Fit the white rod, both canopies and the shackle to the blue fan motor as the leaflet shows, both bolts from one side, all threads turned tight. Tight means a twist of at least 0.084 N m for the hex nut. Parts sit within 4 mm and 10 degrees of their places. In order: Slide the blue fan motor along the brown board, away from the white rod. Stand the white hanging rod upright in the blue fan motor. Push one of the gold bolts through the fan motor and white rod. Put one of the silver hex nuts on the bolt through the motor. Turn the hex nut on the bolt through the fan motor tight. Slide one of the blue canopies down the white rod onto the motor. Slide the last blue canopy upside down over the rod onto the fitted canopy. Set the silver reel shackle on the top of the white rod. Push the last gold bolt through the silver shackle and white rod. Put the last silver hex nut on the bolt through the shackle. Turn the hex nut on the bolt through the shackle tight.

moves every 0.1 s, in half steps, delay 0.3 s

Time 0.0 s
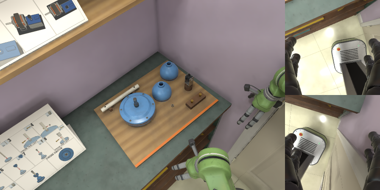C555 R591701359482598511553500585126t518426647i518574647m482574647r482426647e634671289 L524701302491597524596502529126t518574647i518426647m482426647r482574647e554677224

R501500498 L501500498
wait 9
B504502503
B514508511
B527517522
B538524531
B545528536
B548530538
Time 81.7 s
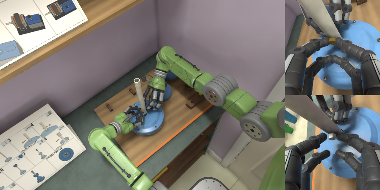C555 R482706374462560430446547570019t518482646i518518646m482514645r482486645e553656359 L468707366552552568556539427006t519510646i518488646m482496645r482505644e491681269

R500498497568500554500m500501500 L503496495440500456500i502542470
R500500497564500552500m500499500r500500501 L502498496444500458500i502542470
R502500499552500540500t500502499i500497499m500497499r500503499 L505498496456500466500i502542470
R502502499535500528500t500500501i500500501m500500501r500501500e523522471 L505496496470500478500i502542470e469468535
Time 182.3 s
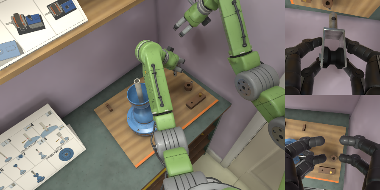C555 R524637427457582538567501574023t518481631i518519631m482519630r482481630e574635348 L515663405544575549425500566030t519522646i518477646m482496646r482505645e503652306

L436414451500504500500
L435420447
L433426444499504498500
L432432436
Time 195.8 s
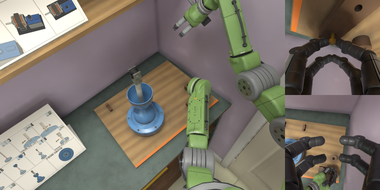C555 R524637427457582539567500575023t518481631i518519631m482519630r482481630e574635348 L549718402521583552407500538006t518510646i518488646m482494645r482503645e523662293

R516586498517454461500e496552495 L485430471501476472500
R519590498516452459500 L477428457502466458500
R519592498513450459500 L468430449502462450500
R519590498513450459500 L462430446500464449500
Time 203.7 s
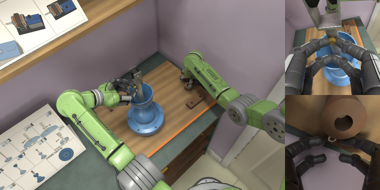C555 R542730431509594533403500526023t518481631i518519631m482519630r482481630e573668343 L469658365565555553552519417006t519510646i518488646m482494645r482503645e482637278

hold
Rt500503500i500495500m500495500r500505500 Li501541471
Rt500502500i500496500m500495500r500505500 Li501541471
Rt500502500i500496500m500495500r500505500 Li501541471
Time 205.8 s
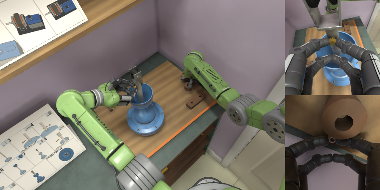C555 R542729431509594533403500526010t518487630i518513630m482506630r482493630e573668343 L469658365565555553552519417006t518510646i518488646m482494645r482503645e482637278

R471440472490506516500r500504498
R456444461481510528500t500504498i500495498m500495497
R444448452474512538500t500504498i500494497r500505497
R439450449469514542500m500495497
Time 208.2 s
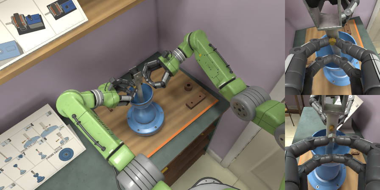C555 R484660375420535452445487583008t518488631i518512630m482506630r482494630e573653340 L469658365565555553552519417006t518510646i518488646m482494645r482503645e482637279

hold
R500500497
R497500492500502500500
R491500489499504498500
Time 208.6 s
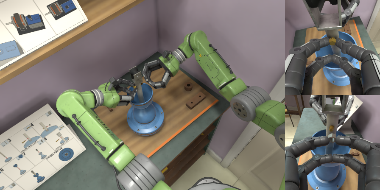C555 R484660375419534452445487583008t518488631i518512630m482506630r482494630e573654340 L469658365565555553552519417006t518510646i518488646m482494645r482503645e482637278

R490498487
R490498487502502499500
R493500491
R495500494500502500500
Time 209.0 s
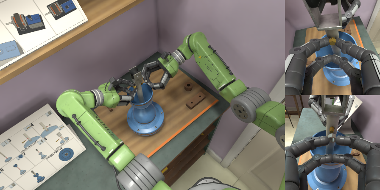C555 R483660375419534453446488583008t518488631i518512630m482506630r482494630e573654339 L469658365565555553552519417006t518510646i518488646m482494645r482503645e482637279

R495500494
R495498494
R495498494
R495498494
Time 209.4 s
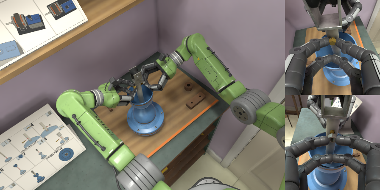C555 R481660373418534454447488584008t518488631i518512630m482506630r482494630e573655338 L469658365565555553552519417006t518510646i518488646m482494645r482503645e482637279

R496498495
R496500495
hold
hold
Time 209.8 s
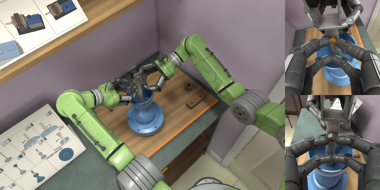C555 R479660372418534454447488584008t518488631i518512630m482506630r482494630e572655338 L469658365565555553552519417006t518510646i518488646m482494645r482503645e482637279

hold
Rt500502499i500497499m500497499r500503499
Rt500499500i500499500m500499500r500501500
R500498497i500501500m500501500r500499500
Rt500498500i500502500m500502500r500498500
Rt500498500i500503500m500502499r500498499
Rt500497500i500503500m500503500r500497500
Rt500492500i500508500m500512500r500489500 Lt501473484i499541471
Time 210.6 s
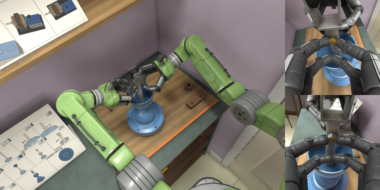C555 R479660372418534454447488584010t518487631i518513631m482506631r482493631e572655338 L469658365565555553552519417006t518510646i518488646m482494645r482503645e482637279

Rt500494500m500513500r500488500
Ri500504500m500510500r500491500
hold
hold
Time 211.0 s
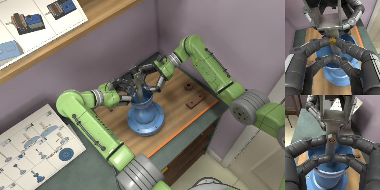C555 R479660371418534454447488584019t518482631i518517631m482511630r482488630e572655337 L469658365565555553552519417006t518511646i518489646m482494645r482503645e482637279

hold
R506496501502500496500
R517488505509502488500
R522482508512504483500
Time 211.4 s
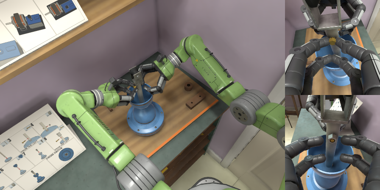C555 R479660371418534454447488584027t518479631i518521631m482521630r482480630e572655337 L469658365565555553552519417006t519511646i518489646m482494645r482503645e482637279

R523482510512504480500
R518486506509502485500
R508492501504500492500
hold
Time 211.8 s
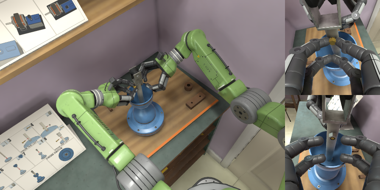C555 R482658373421545458448488584027t518479631i518521631m482521630r482479630e572653338 L469658365565555553552519417006t519511646i518489646m482494645r482503645e482637279

R502498499
hold
hold
Rt500498502i500502502m500502502r500498502
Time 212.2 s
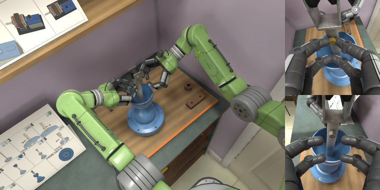C555 R484657374424550459448488584027t518479631i518521631m482521630r482479630e572651338 L469658365565555553552519417006t519511646i518489646m482494645r482503645e482637279

Rt500488511i500513511m500513511r500487511
Rt500472516i500532517m500532517r500467517
Rt500461514i500540514m500541514r500459514
Rt500465505i500534505m500535505r500465505
Rt500475499i500523499m500524499r500476499
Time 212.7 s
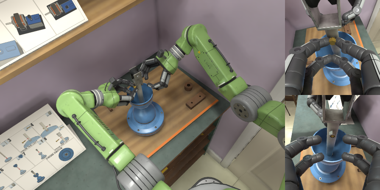C555 R484657374424550459448488584042t518471638i518529638m482529638r482472638e572651338 L469658365565555553552519417006t519511646i518489646m482494645r482503645e482637278

Ri500512498r500488498 Lm500537472r500463470
Lm500536472r500464470
Lm500535472
Rt500511500i500494500m500494500r500506500 Lr500464471
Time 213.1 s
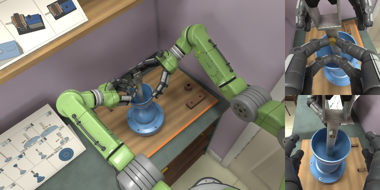C555 R484657374424550459448488584126t518429647i518571647m482571647r482429647e572651338 L469658365565555553552519417006t519511646i518489646m482494645r482503645e482637279

Rt500514500i500488500m500488500r500511500 Lm500536473
Rt500512500i500489500m500489500r500512500
Rt500507500i500489500m500489500r500511500
Rt500505500i500489500m500489500r500511500 Lr500463471
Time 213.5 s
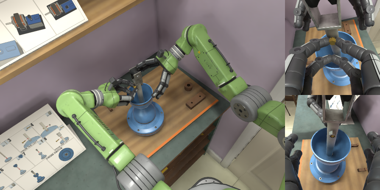C555 R484657374424550459448488584121t518432647i518569647m482570647r482430647e572651338 L469658365565555553552519417006t519511646i518489646m482494644r482503645e482637279

Rt500504500i500489500m500489500r500511500
Rt500505500i500489500m500489500r500511500
Rt500506500i500489500m500489500r500511500
Rt500508500i500489500m500489500r500511500
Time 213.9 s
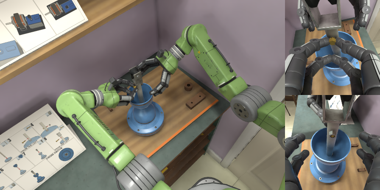C555 R484657374424550459448488584095t518443647i518555647m482555647r482445647e572651338 L469658365565555553552519417006t519511646i518489646m482494644r482503645e482637279

Rt500508500i500489500m500489500r500512500
Rt500508500i500488500m500488500r500512500
Rt500508500i500488500m500488500r500512500
Rt500508500i500488500m500488500r500512500
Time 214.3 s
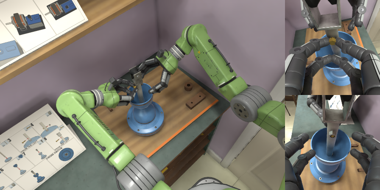C555 R484657374424550459448488584074t518451647i518542647m482542647r482458647e572651338 L469658365565555553552519417006t519511646i518489646m482494644r482503645e482637279

Rt500511500i500487500m500487500r500512500
Rt500512500i500494500m500494500r500506500
Rt500512500i500494500m500494500r500506500
Rt500513500m500496500
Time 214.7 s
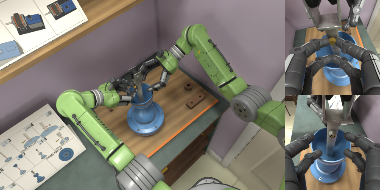C555 R484657374424550459448488584050t518462647i518527647m482528647r482473647e572651338 L469658365565555553552519417006t519511646i518489646m482494644r482503645e482637279

Rt500503499i500491498m500492498r500508498
Rt500502500i500499500m500498500r500501500
Rt500503499i500498499m500497499r500502499
Rt500510498i500492497m500491497r500509497
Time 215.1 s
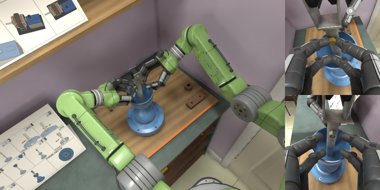C555 R484657374424550459448488584027t518477647i518520647m482521647r482480647e572651338 L469658365565555553552519417006t519511646i518489646m482494644r482503645e482637279

R500500497t500502500i500502500m500501500r500498500
R499500496t500499501m500504501
Rt500497501r500494502
R500500497
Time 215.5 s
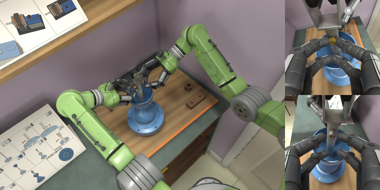C555 R484657374424550459448488584015t518483645i518514645m482514645r482486645e572651338 L469658365565555553552519417006t519511646i518489646m482494644r482503645e482637279

R500500497
R500500497
R499500496
R498500497
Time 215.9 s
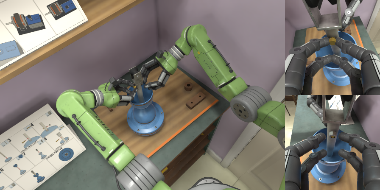C555 R483658374424550459447488584023t518480646i518519646m482519646r482481647e572651338 L469658365565555553552519417006t519511646i518489646m482494644r482503645e482637279

hold
R500500497
hold
R500500497505500503500 L502498496495500497500
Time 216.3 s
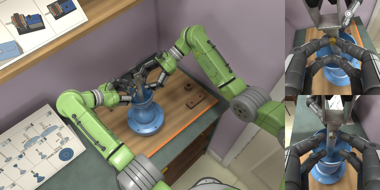C555 R483658373424550459448488584023t518480646i518519646m482519646r482481647e572651338 L469658365565555553552519417006t519511646i518489646m482494644r482503645e482637279

R500498497515500509500 L502498496485500491500
R500498497521500514500 L503498498477500487500
R500500500521500514500 L503498498475500484500
R500500500521500514500e503510495 L502498496475500484500e477480526
R499498498521500514500 L502496496476500486500e480486526
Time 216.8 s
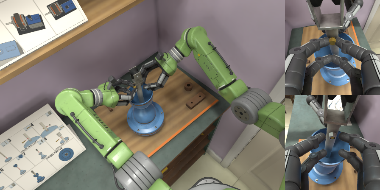C555 R482658373422550462448483584023t518480646i518519646m482519646r482481647e572652337 L469658365566556550553513416006t519511646i518489646m482494644r482503645e481635280

R500498497522500515500e504510492 L503498498476500486500e480486526
R502498499522500515500e507502492 L505498496475500484500e480482526
R502498499521500514500 L503498495475500484500i501541471m500537473e480480526
R502500499523500513500e505508493 L502498496476500486500t499473484i501541471e480480526
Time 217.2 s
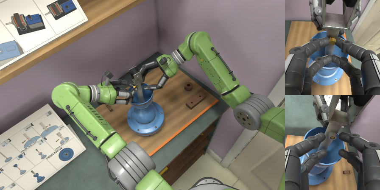C555 R481658374417547471451462578023t518480646i518519646m482519646r482481647e575656333 L469658364574556538553488416006t519511646i518489646m482494644r482503645e477631285

R500500497519500511500 L503498498481500489500i501541471
L503496498491500495500i501541471
Li501541471
Li501541471
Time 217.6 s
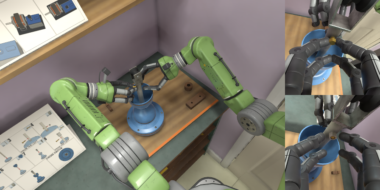C555 R481658374413543477455446571023t518480646i518519646m482519646r482481647e577658329 L469658364580553529550468420006t519511646i518489646m482494645r482503645e473627290

Li501541471
R502498499t500505500i500496500m500495500r500505500 Li501541471
Re497514505
Rt500505500i500496500m500495500r500505500
Rt500505500i500495500m500495500r500505500
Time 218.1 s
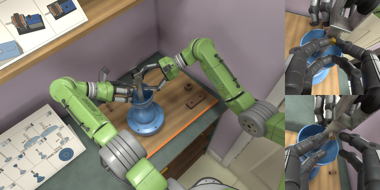C555 R481658374412542479456443569023t518480646i518519646m482519646r482481647e578659328 L470658364581552527550464421006t518511646i518488646m482494645r482503645e472625291

Rt500505500m500495500r500505500
Ri500495500
Rt500503498i500495498m500496498r500505498
Rt500509496i500486494m500488494r500512494
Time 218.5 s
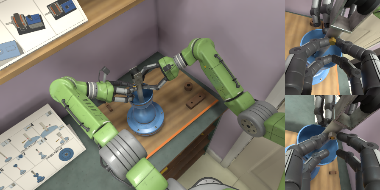C555 R481658374412542479456443569012t518486646i518515646m482514647r482486647e578660328 L470658364581552527550464421006t518511646i518489646m482494645r482503645e473625291

Rt500514493i500479489m500482490r500519490
Rt500515493i500478489m500484491r500516491
R503498498495500497500t500516493i500477489m500484492r500516492e498498501 L502500499505500503500e502518499
R503498498484500492500 L502500499515500509500
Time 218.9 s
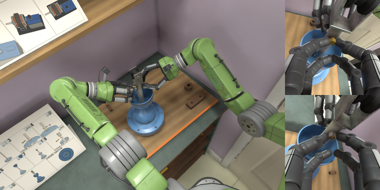C555 R481658374412542479456443569009t518488646i518513647m482507644r482493645e578660328 L470658364581552527550464421006t518511646i518489646m482494645r482503645e473625291

R502498496468500482500t500515493 L502500499525500516500
R503500495452500472500 L500498500540500525500
R503498495440500463500 L500498500553500532500
R503498495433500456500 L500500500558500535500
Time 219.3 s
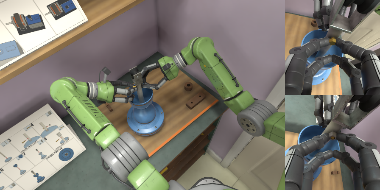C555 R481658374413543476455448573007t518489646i518513646m482506643r482495644e577659330 L469658364579554529551469419006t518511646i518489646m482494645r482503645e474628290

R503498495431500455500 L498500501558500535500
R503496495434500458500 L500498503556502535500
R503496495446500467500 L501498502546502530500
R503498498463500476500 L502498499533500520500
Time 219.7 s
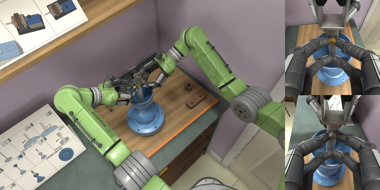C555 R482658373425549456447496585007t518489646i518512646m482505644r482495644e571649339 L469658365567556550553511416006t518511646i518489646m482494645r482503645e480643281

R503498498478500485500 L502498499519500511500
R502498496
Rt500508496i500488495m500492496r500508496
Rt501500500i500499500m500499500r500501500
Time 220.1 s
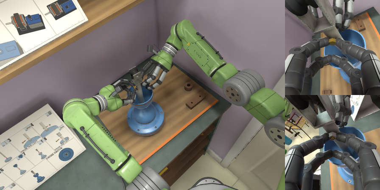C555 R483658372438545436452542577007t518489646i518512646m482505644r482495644e565639348 L468658366555549568546550426006t518511646i518488646m482494645r482503645e486653274

Rt500499500i500501500m500501500r500499500
Rt500499500i500501500m500501500r500499500
Rt500499500i500502500m500502500r500498500
Rt500498500i500502500m500502500r500498500 L503500498501500502500
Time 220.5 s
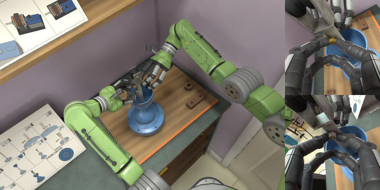C555 R483658371439544434453547575009t518488646i518513646m482506644r482494644e564638349 L468658366554548569545552428006t518511646i518489646m482494645r482503645e487654273

Rt500497500i500503500m500503500r500497500
Ri500502500
Ri500501500m500504501r500495501 L500498497
Rm500505502r500494502
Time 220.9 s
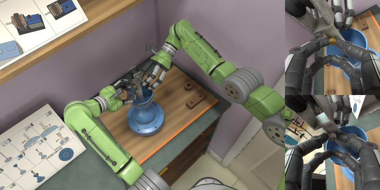C555 R483658371439544434453547575013t518486647i518515647m482508644r482492644e564638349 L468658366554548569545553428006t518511646i518489646m482494645r482503645e487654273

R502500499505500503500t500497500i500502500m500508502r500492502 L502498499495500497500
R502500499516500510500 L503498498485500491500
R502500499533500520500e505508493 L503498495472500481500e477480526
R500500500552500533500r500498500 L503500495456500473500
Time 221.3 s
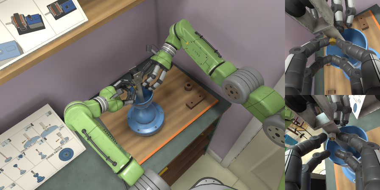C555 R483658371439544434453547575017t518484647i518517647m482512645r482487645e564638349 L468658366554548569545553428006t518511646i518489646m482494645r482503645e487654273

R498498501566502542500m500501500 L503500495444500465500
R500498503573502547500r500499500 L505498493436500461500
R500498503576500547500 L505496493436500461500
R500498503572500545500 L503498495440500463500
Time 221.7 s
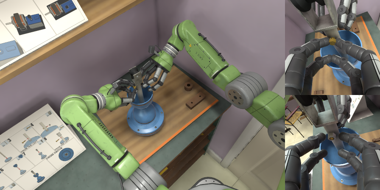C555 R482658372432549445448520583022t518481647i518519647m482518646r482482647e568642343 L468658366561553558551530419006t518511646i518489646m482494645r482503645e483649278

R501496502558500538500t501502499i500497499m500498499r500502499e519528472 L503498495450500468500e465434546
R500498500541500526500t501507498i500490497m500490497r500510497 L505498496463500479500
R502498499525500516500t500505500i500495500m500496500r500504500e510510484 L503498498479500489500e485480520
R503498498511500507500i500497501m500498501r500502501
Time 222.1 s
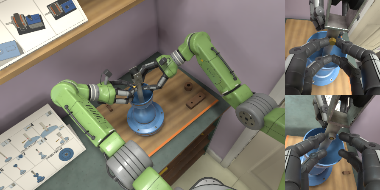C555 R481658374415545473453457577022t518481647i518519647m482519646r482481646e576654331 L469658364578554533551476418006t518511646i518489646m482494645r482503645e474631288

Rt500503501i500503501m500499502r500501502 L502500496
Rt500504500m500497501r500503501
Rt500502500i500499500m500498500r500502500
Rt500505498i500490497m500493497r500507497
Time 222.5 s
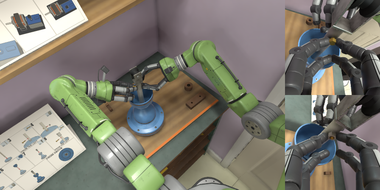C555 R481658375410538482459436565012t518486646i518514646m482514646r482486646e580657326 L470658364583550523547456424006t517511646i518489646m482494645r482503645e471625293

R500498497496500498500 L503500498502500503500
R500500497489500493500t500507497i500489497m500492497r500508497 L503500498509500505500
R502500496476500486500t500508497i500489497m500494498r500506498 L502500499520500512500
R502500496463500479500t500509496i500488495m500494497r500506497 L502500499532500521500t501473484i499541470
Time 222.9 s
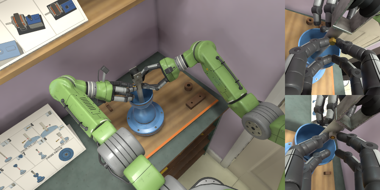C555 R481658374409538482460436565010t518487647i518514646m482511646r482489646e580657325 L470658364583551523548456424006t517511646i518489646m482494645r482503645e471626293

R503500495451500470500t500510496i500486494m500493497r500508497 L502498499542500528500i499541470
R503498495442500462500t500511495i500484493m500492496r500509496 L501498502550500532500i499541470
R503498495437498458500t500512495i500483493m500491496r500510496 L500500503554502533500i499541471
R503498495434498458500t500513494i500482492m500489495r500511495 L500500503557502534500i499541471
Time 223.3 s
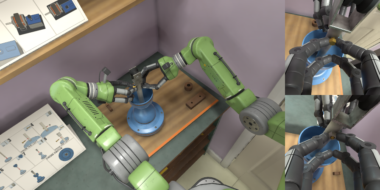C555 R481658374414543474454453575008t518488646i518513647m482506644r482494644e577654329 L469658364578554531551473419006t518511646i518489646m482494645r482503645e474633289

R503498495438500460500 L500498503553500532500i499541471
R503498495447500465500t500514494i500480491m500487494r500513494 L500498500546500530500i499541471
R503498495458500472500t500515493i500478490m500486493r500514493 L502498499537502521500i499541471
R503498495471500480500t500516493i500477489m500485492r500515492 L502496499527500515500
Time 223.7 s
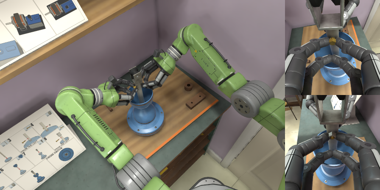C555 R482658373426549454447499585008t518488646i518512646m482506644r482494644e570643341 L469658365566556550552513416006t518511646i518489646m482494645r482503645e480648281

R502498496484500490500 L502498499515500509500
R502498496495500497500
Rt500508496i500488495m500492496r500508496
R500498497500500500500t500500499i500499500m500500501r500500501
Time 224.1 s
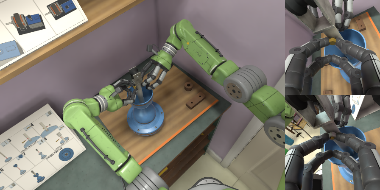C555 R483658372438545435452544576007t518489646i518512646m482506644r482495644e565635348 L468658366555549568546550427006t519511646i518489646m482494645r482503645e485657275

Rt500499500i500501500m500501500r500499500
Rt500499500i500502500m500501500r500499500e497538502 L502498499501500502500
Rt500499500i500502500m500502499r500498499e497540502
Rt500498500i500502500m500502500r500498500e497540502
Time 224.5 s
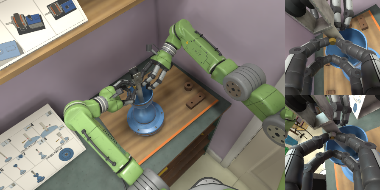C555 R483658371439544434453547575009t518488646i518512646m482506644r482494644e564634349 L468658366555548569545552428006t519511646i518489646m482494645r482503645e486658274

Rt500497500i500503500m500503500r500497500e497540502
hold
Ri500501500m500505501r500495501
Rm500505502r500494502
